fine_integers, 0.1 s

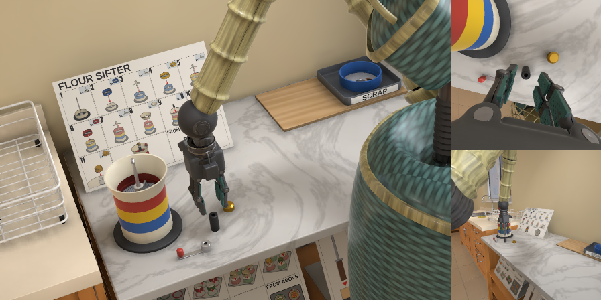R 636 -106 92, 0 -1 -100, -55 -83 0, 42. Camera -258 927 1208, 51 -63 -58, -82 -56 -11
63563,-10618,9213,30042,-9017,59,4220

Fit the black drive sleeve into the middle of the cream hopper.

63485,-10677,8589,30049,-9020,102,4219
